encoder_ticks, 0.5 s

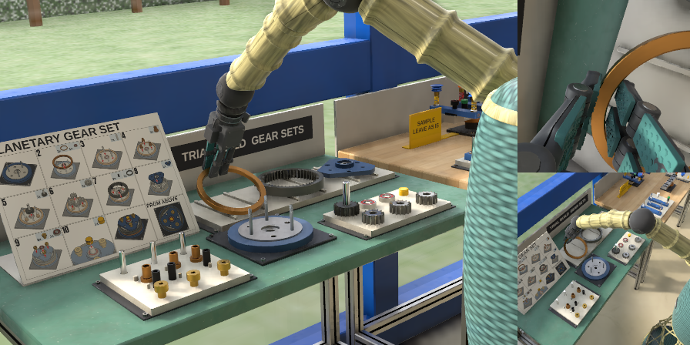R joints 131 -15 -21 82 37 -28 -102, 972 -269 112, 45 -12 -89, -85 24 -47, 18. Torso joints 560. Camera -224 1076 615, 59 -75 -28, -79 -61 -6
3533,1881,1809,2986,2475,1725,893,18,560

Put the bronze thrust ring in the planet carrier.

3645,1916,1926,3151,2497,2020,812,0,560
